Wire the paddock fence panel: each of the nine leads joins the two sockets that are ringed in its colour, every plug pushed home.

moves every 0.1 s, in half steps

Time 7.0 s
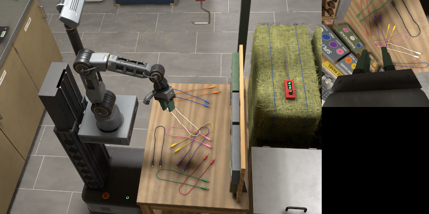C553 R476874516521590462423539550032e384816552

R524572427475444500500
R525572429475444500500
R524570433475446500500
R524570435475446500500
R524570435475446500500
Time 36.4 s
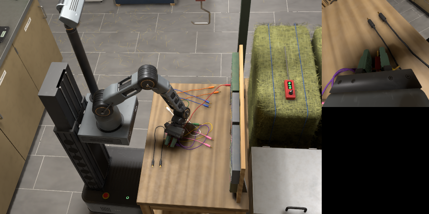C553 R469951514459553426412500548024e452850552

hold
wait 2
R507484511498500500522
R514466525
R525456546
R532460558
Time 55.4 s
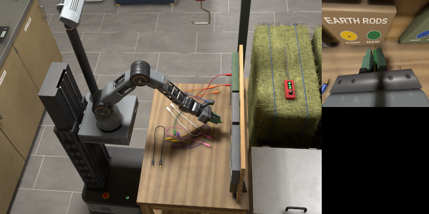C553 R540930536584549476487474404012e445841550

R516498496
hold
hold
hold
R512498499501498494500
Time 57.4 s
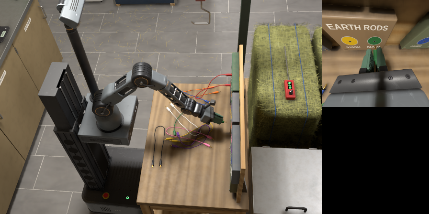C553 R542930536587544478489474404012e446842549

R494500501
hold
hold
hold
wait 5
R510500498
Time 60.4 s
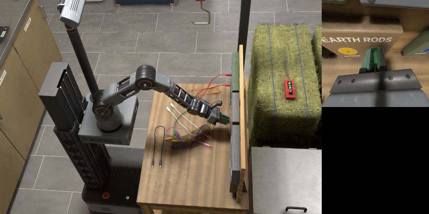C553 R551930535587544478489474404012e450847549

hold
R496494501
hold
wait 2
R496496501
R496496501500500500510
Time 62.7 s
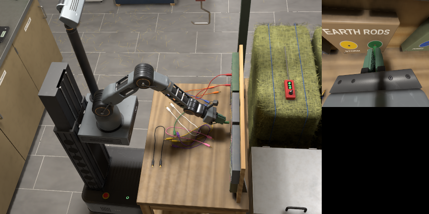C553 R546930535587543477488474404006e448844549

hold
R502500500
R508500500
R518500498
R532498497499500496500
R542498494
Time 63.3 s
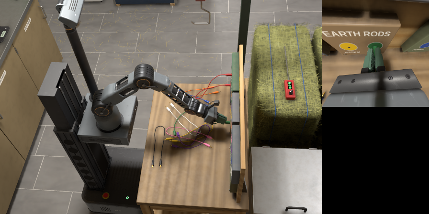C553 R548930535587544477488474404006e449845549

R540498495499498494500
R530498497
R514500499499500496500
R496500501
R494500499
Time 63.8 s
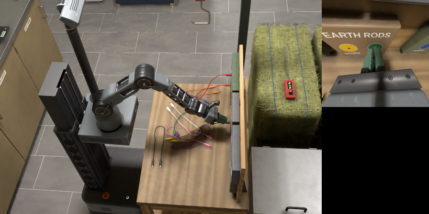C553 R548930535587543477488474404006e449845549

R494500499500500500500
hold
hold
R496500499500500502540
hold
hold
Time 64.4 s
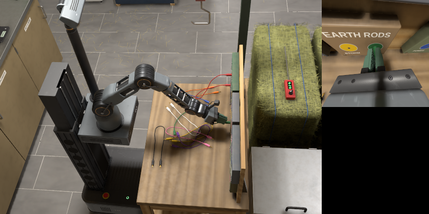C553 R548930535587543477488474404007e449845549

hold
hold
hold
hold
hold
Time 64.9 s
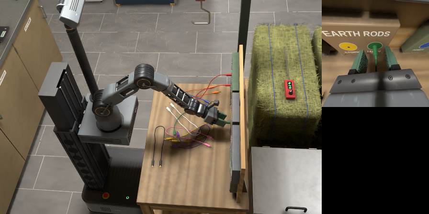C553 R547930535587544477488474404046e449845549

R487494505501502498500
R462482513503508497500
R439476518505520497500
R423482520509536494500
R414496518513548493500
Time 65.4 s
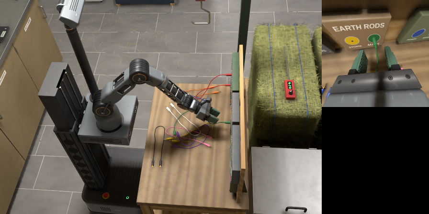C553 R536926539584542467473479406046e443838554

R408506517511554495500
R402510519509558496500
R399514523509558496500
R395518526511558495500
R395520526509558496500
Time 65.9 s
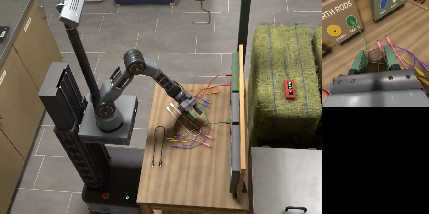C553 R509929545561544433429491430046e437835566

R397522524509558496500
R399524523509558496500
R406522522510556498500
R416522519510554498500
R434522509508546498500
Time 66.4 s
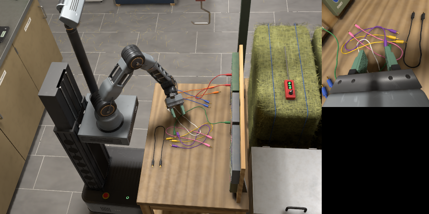C553 R484935552523549416404498473046e436837576

R455526494506534499500
R476524487504520499500
R487516489502510500500
R495506495
R498502499500502500500
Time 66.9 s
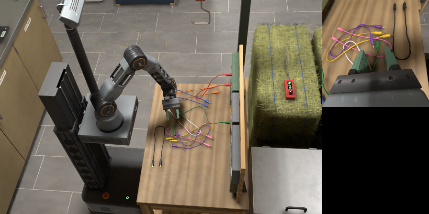C553 R477940550509551415401500490046e438839576

hold
hold
hold
R501512479500502500473
R501528459500504500500
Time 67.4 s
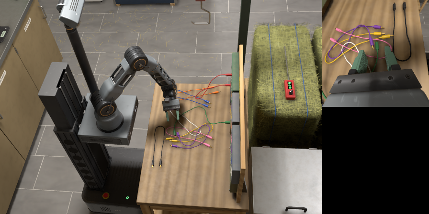C553 R477942547507551414400500492046e439840575

R501538452
R501540459502504500500
R500536473
R499530488
R500520498
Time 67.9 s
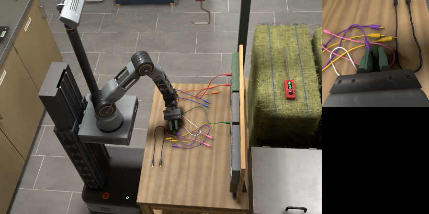C553 R477951539505552415400500494019e446846572

R500510502
R500504500
R500502500
R500502500500500500481
hold
hold
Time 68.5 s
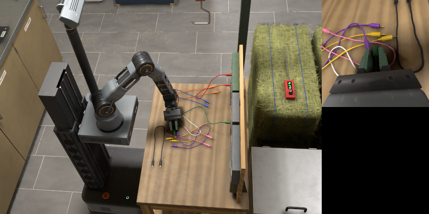C553 R477952539506552414400500494019e447847573

hold
hold
R498502499500500502500
hold
hold
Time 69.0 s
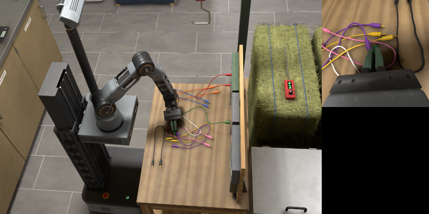C553 R477952540506552415400500493005e447847573

hold
hold
hold
hold
R491498506
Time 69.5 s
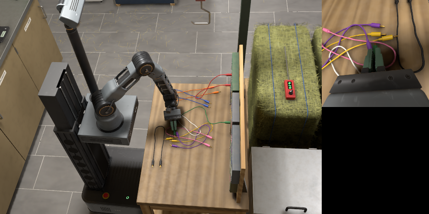C553 R477952540506552415400500494005e447847573

R484496512
R485498516
R487500513
R492502508
R497500503500500500519
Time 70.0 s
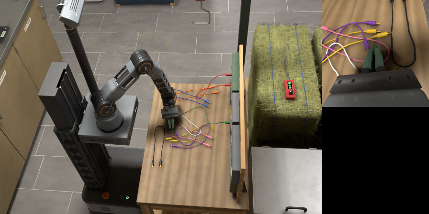C553 R474952543506552415400500494005e445846575

hold
R500500500
hold
hold
hold
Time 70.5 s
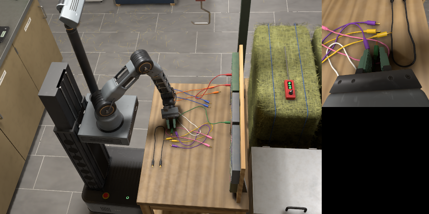C553 R474952543506552415400500494024e445846575

hold
hold
hold
hold
hold
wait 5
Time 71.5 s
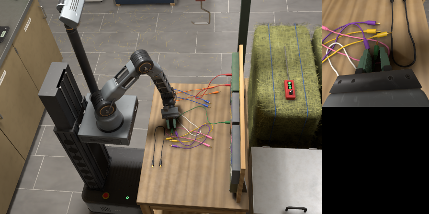C553 R474952543506552415400500493024e445846575

R500502490500512500493
R498502482500526500500
R498500484500530500495
R498500490500528500500
R497504495498518500500
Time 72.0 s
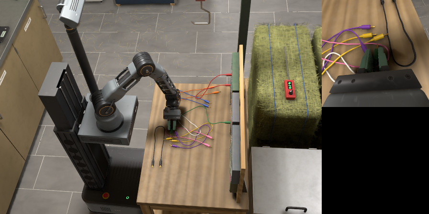C553 R473952540489552415401500513017e448848572

R500506498
R500506498
R500506498502500500481
hold
R500506498500500502500
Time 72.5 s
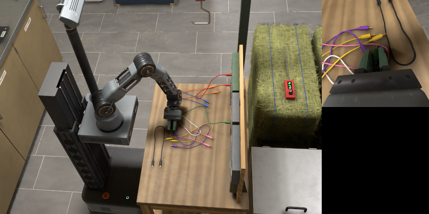C553 R473952540486552415401501516019e448849572

hold
hold
hold
hold
hold
hold
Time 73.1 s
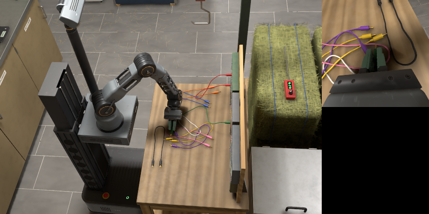C553 R474952540486551415401501516012e448849572

hold
R507478503502492501500
R520448508502482501500
R547428516500466502500
R569426525500452502500
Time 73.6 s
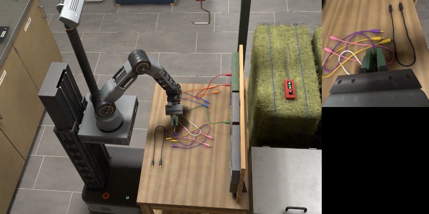C553 R481941542501552415400499498012e443842571

R584426534502442501500
R587428537502440500500
R588430541502442500500
R590430543502444500500
R587428539502446500500
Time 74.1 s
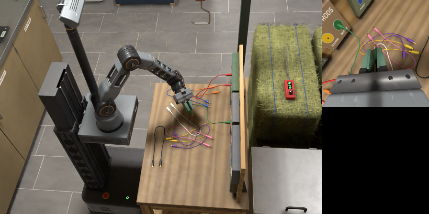C553 R504921552544554428415499448012e432832569

R587426539501446498500
R588428541500444498500
R586428542500444498500
R584432542502442500500
R582436543502440500500
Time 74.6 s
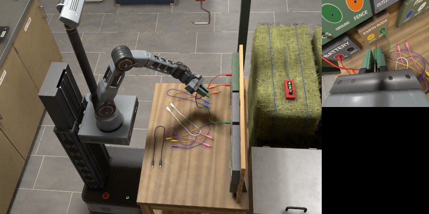C553 R527902563574553459452499412012e425826564

R579440539501442498500
R576444534501446498500
R567460522501462498500
R556478510501478498500
R537490502502490500500
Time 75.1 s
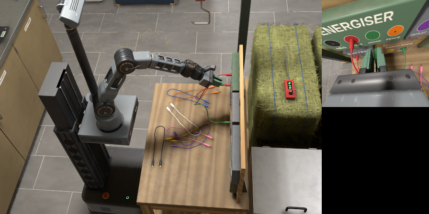C553 R545891569585552488486499401012e428827560

R518496500502496500500
hold
R502502500500500500500
hold
hold
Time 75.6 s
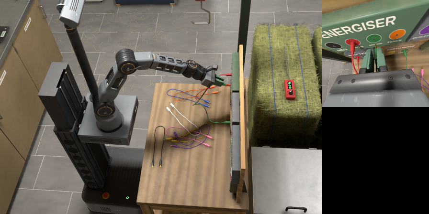C553 R546891569585552489487500401012e429828560

hold
hold
hold
R506498501500494500500
R513496501500488498500
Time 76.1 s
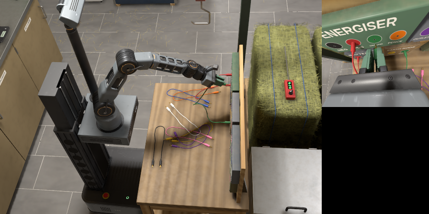C553 R547891569585552491490500401012e430828560

R516498500
R514498499
R516498498
R518500498
R522500497
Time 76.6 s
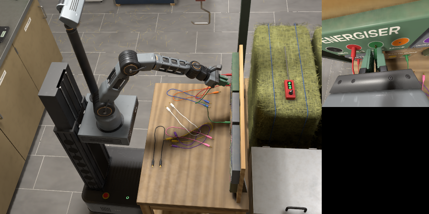C553 R551890569586551493492500400012e432830559

R526500496
R530500495500500498500
R532498497499500496500
R526498496
R522498497
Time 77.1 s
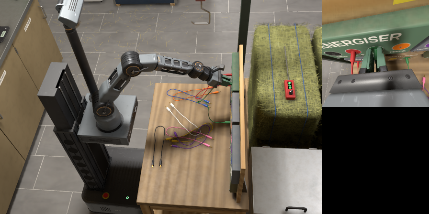C553 R554891569585552493492499400012e436833560

R510498498
R500498500501498498500
R496498501
R498498499500500500500
R498498499
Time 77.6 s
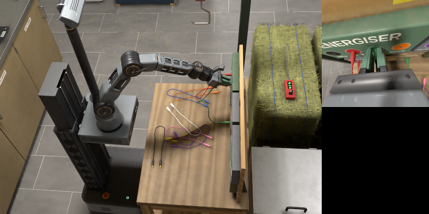C553 R554890568586551494493500400012e435832559

R498498500
R498498500500500500534
hold
hold
hold
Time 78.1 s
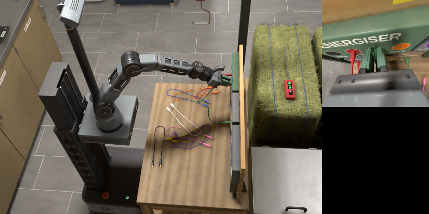C553 R554890568586551494493500400017e435832559

hold
hold
hold
hold
R496498499
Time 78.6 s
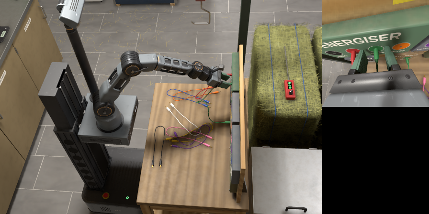C553 R554890569586551494493500400046e434832559

R479486490500502500500
R462470478500504498500
R448464454500508498500
R445466431500510498500
R448476418499512496500
